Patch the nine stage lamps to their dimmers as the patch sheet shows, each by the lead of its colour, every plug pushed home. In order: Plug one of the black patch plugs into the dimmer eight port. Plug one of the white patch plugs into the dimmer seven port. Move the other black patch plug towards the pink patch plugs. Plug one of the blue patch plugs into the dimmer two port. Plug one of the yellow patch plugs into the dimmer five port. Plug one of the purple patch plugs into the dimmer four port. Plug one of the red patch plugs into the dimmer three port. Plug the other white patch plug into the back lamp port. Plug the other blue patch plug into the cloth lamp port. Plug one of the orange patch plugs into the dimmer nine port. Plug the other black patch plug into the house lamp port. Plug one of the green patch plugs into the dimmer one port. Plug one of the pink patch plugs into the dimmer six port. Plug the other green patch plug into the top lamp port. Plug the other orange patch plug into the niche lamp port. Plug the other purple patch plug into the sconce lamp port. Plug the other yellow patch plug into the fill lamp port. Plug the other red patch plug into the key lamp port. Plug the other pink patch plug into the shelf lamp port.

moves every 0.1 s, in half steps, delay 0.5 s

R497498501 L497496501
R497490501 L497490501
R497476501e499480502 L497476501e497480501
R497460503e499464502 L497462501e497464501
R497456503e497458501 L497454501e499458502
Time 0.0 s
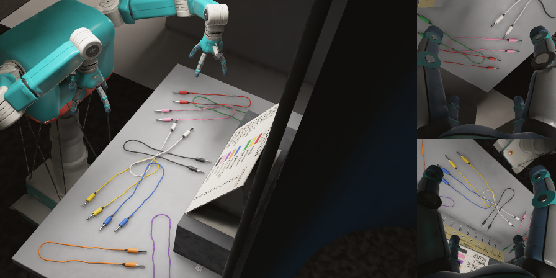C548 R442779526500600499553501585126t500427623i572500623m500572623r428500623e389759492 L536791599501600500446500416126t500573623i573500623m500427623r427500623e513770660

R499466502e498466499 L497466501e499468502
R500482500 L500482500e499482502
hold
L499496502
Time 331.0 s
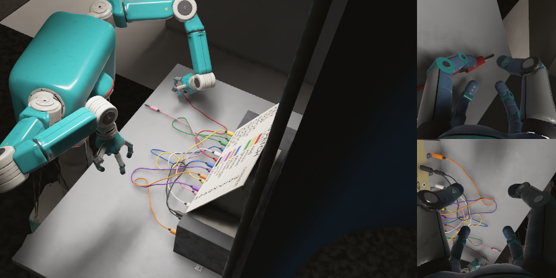C548 R467804487517599497445512582094t500445624i553500624m500553624r447500624e403764443 L517870651461570560414449504040t500527623i526500623m500474623r473500623e511781663

Ri501500500m500501500 Lt500495500i498500501m500503501r504500500
L498500499t500487500i490500501m500510501r512500500
L497498497t500487500i489500501m500511501
L497498497i489500500m500508500r512500500
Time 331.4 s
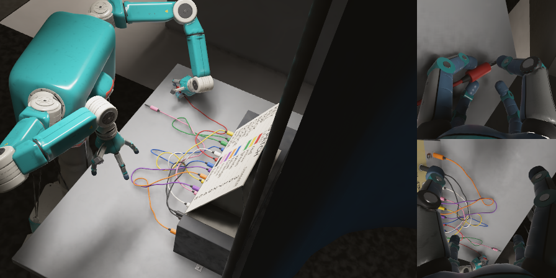C548 R466805487517598497445512582126t500428624i572500623m500572623r428500623e403764443 L516873652462570560414450504038t500527623i525500622m500476623r473500623e511783664

Lt500495500i500500499m500501499r506500500
Lt500499499i495500498m500505498r502500499
Lt500496498i490500496m500511496r505500497
Lt500493496i483500493m500517493r510500494
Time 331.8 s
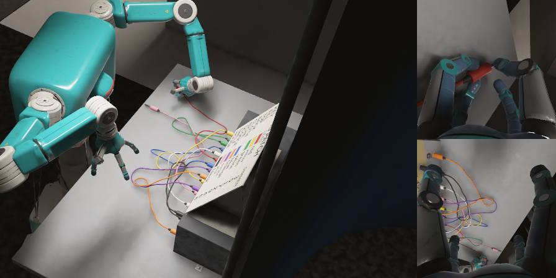C548 R467805487517599497445512582126t500427623i573500623m500573623r427500623e403764443 L516873652462571560414450504022t500517624i519500624m500482624r481500623e512783663

Lt500488494i477500488m500523488r516500491
Lt500489493i475500485m500525485r515500490
Lt500492495i476500486m500524486r511500493
Lt500496497i481500489m500520489r506500496
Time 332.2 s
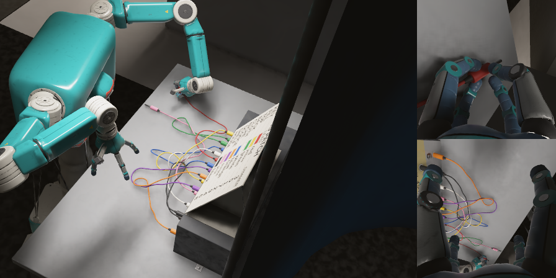C548 R467804487517599497445512582126t500427623i573500623m500573623r427500623e403764443 L516873652462571560414450504016t500512623i518500624m500482624r487500622e512783663

Lt500496497i480500489
L497494501t500495497i479500489m500521489r507500496
L500472500i478500488m500522487r508500495
L502446496t500494496i477500487m500523487
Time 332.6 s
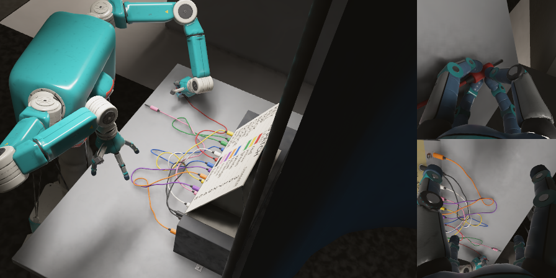C548 R467804487517599497445512582126t500427623i573500623m500573623r427500623e403764443 L516873652462570560414450504009t500506620i516500624m500484624r495500618e512783663

L497510501
hold
hold
hold
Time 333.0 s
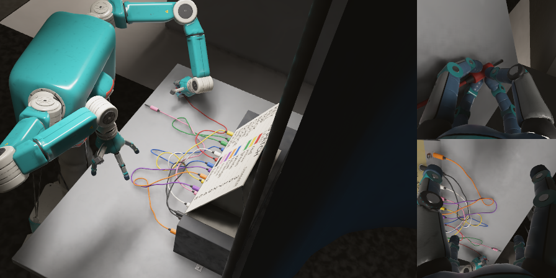C548 R467805487517599497445512582126t500427623i573500623m500573623r427500623e403764443 L516870652462571560414450504010t500507620i516500624m500484624r495500618e511782664

hold
Lt500493496r509500494
Lm500523486
L498486499
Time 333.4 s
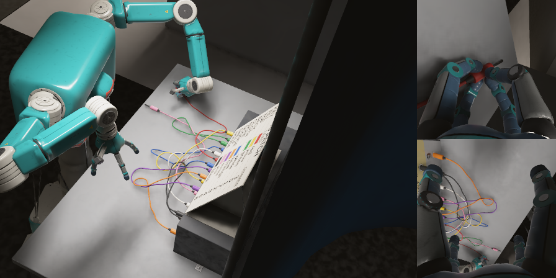C548 R467805487517599497445512582126t500427623i573500623m500573623r427500623e403764443 L516873652461570560414449504009t500506620i516500624m500484624r495500618e511783664

L499464497
L502438494501502498500t500494496m500523487e494458504
L507416488e489442504
L509406480500510500500e488440497
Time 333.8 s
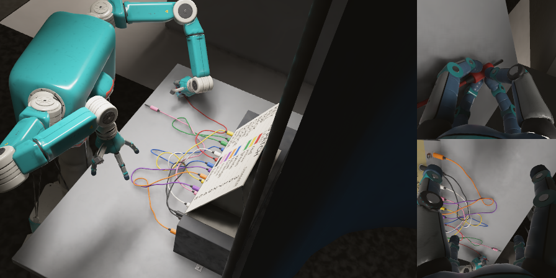C548 R467804487517599497445512582126t500427623i573500623m500573623r427500623e403764443 L516873652462570560414450504009t500506620i516500624m500484624r495500618e511783664

L512410472500528500500e487440484
L514420467500544500500e489444471
L517432461500552500500
L519440460500556500500
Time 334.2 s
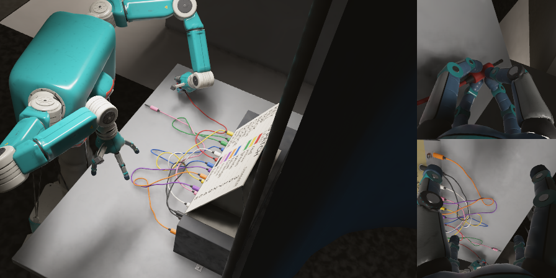C548 R467804487517599497445512582126t500427623i573500623m500573623r427500623e403764443 L517862651463571560413450505009t500506620i517500624m500484624r495500618e510775665

L519450462502556501500
L519456460502556501500
L519460460500556500500
L520466459500558500500
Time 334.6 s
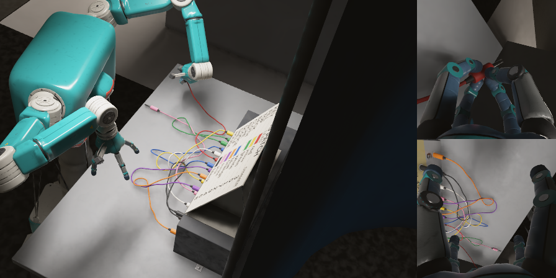C548 R467804487517598497445512582126t500427623i573500623m500573623r427500623e403764443 L520845644482571568418450529009t500506620i517500624m500484624r495500618e507763660

L522470459500558500500e486472481
L522474459500558500500
L522478459500558500500
L522482459500556500500
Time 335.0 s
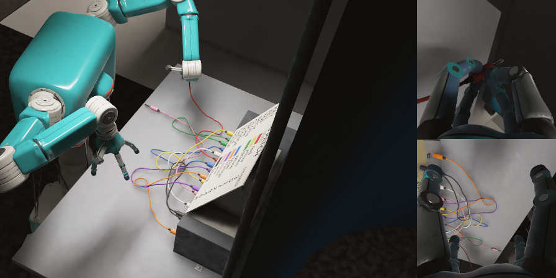C548 R467805487517599497445512582126t500427623i573500623m500573623r427500623e403764443 L526835634515570569441450563009t500506620i517500624m500484624r495500618e505756655

L523484462500556500500
L524486460500558500500
L524490460498558499500e492488514
L526492459498558499500
